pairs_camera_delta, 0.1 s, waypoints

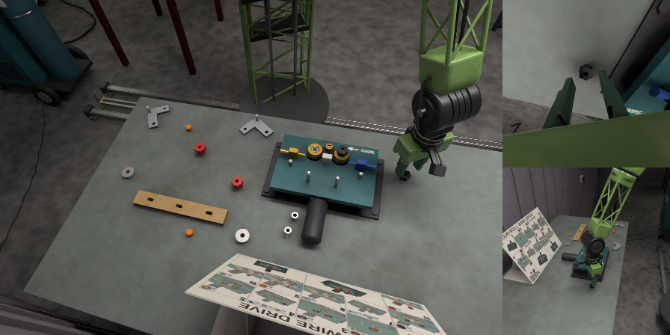R 395 6 852, 9 53 84, -94 32 -9, 40. Base. Camera 1648, -10 -53 -84

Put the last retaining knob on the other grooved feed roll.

position x=+1 y=+8 z=+12 rotation rx=+0.0 ry=+0.2 rz=+0.3 | base forward=+0 left=+0 turn_left=+0.0
